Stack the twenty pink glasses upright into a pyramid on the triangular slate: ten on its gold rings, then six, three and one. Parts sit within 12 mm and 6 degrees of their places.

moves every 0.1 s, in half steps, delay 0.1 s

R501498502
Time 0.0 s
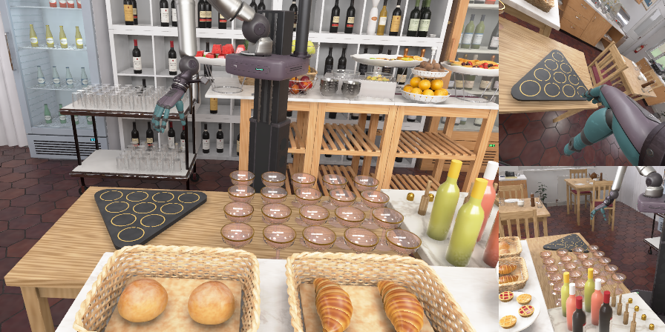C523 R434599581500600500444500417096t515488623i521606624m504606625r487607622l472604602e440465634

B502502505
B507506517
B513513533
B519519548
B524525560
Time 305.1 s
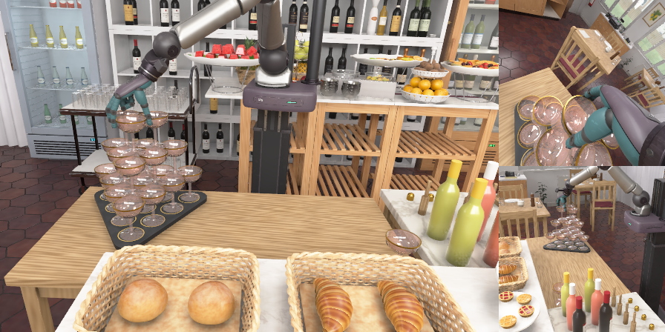C523 R419575506501600503405501470081t515497626i523595626m506593626r490543556l478542551e511480556

R501510502
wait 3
Rt499514501
R501500502t500507501i500496501m500494500
Rt500499500i500500501m500500501
Rt500498500i500502500m500503500
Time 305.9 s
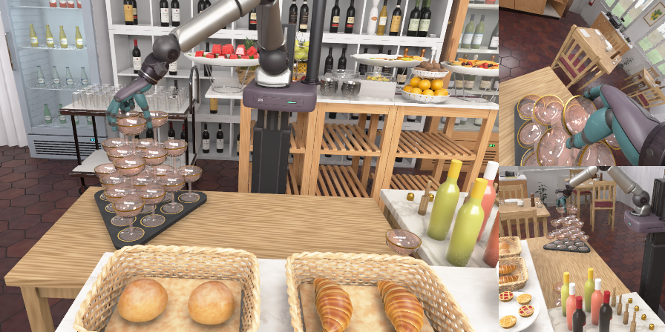C523 R419577506500600503405501470082t515497625i523595626m506592626r490543556l478542551e511481555

Rt500497500i500502500m500505500
Rt500497499i500504499m500513499r500499502l500499501
Rt501495499i500505499r500500504l500498505
Ri501507498r500499504l500499504
Rt500497499l501498504
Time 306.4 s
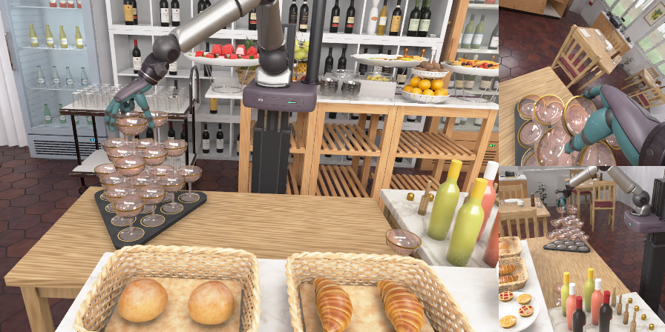C523 R419577506501600503405501470096t515490624i523602625m506606626r490543559l478540554e511481555

Rr500497504l501499504
Rr500498504l501499504
Rr500499504
hold
hold
Rr500500501
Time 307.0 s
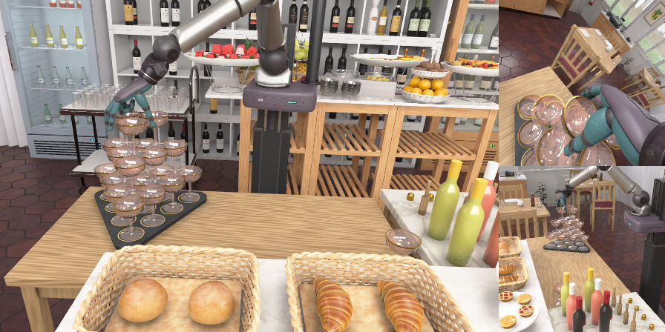C523 R419577506501600503405501470096t515488623i524606624m506606625r490540566l479539559e511481555

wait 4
R501490502
R501474502
R503456503
R507444502
R522444497500498500500
R543452489498496501500
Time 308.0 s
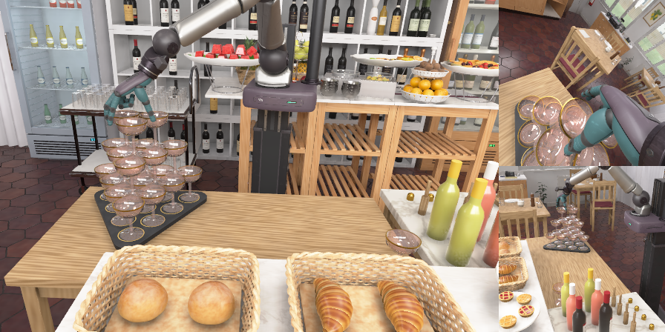C523 R420570506501600503405501470096t515488623i524606624m506606625r490540566l479539559e513478558

R572468481498490501500
R599484474500484500500
R619496470500480500500
R630508466500476500500
R634518464499474498500
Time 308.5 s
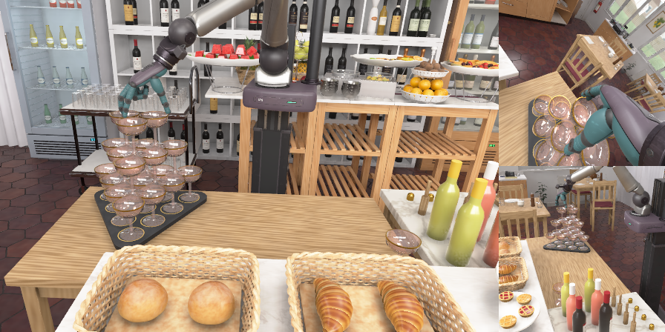C523 R436565501500600502408501461096t515488623i524606624m506606625r490540566l479539559e525472562

R634526464499472498500
R632532465499472498500
R630538466500470500500
R631542467500468500500
R632544467500466500500
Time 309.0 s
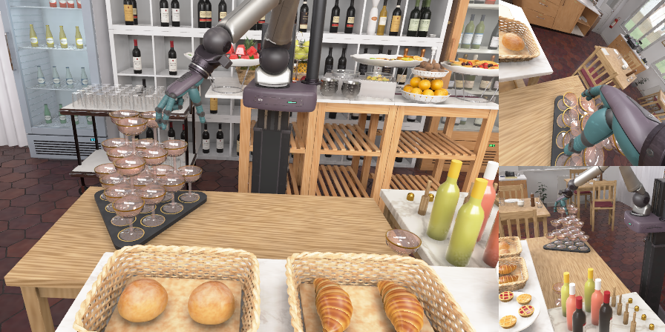C523 R463571493500600502417501444096t515488623i524606624m506606625r490540566l479539559e536471565

R632544467499466498500
R632544465499464498500
R632544467499464498500
R632544465499464498500
R632544467499462498500
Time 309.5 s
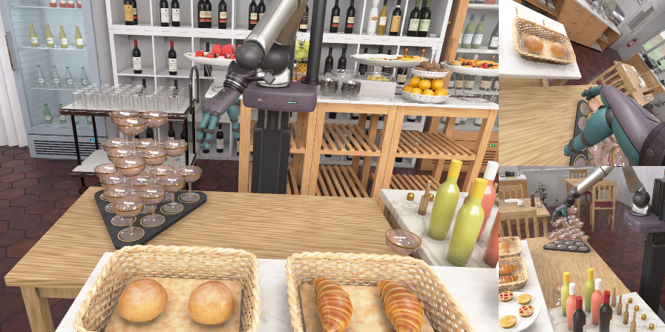C523 R488580487500600502432501427096t515488623i524606624m506606625r490540566l479539559e542471565

R632544465499462498500
R630544466497462499500
R632544465497462499500
R630544466497462499500
R632546467499462498500
